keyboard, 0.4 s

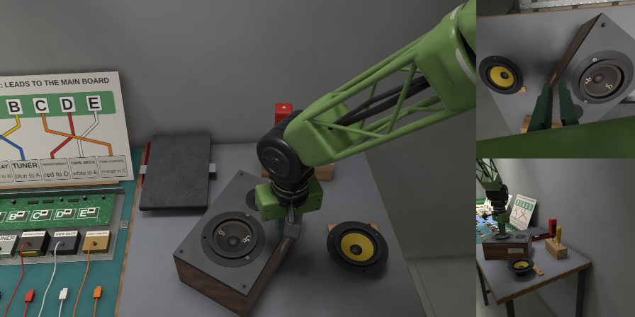R 78 674 436, 0 100 0, -97 0 -23, 13. Base. Camera 840, -2 72 69, 100 2 0

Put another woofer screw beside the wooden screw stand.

> a66 f10 s35 q14
